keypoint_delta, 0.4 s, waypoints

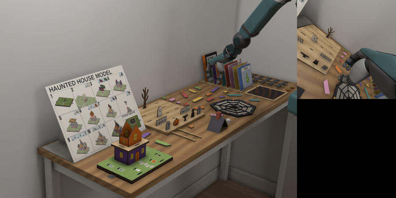R 326 634 1978, 0 100 0, -69 0 72, 26, tips 15 26 124, 21 68 125, 4 67 126. Base. Camera 1620, 1 35 94, 100 -3 0

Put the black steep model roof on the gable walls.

R508571365514499507488499500t500496500i500504500m500503500 B500500500
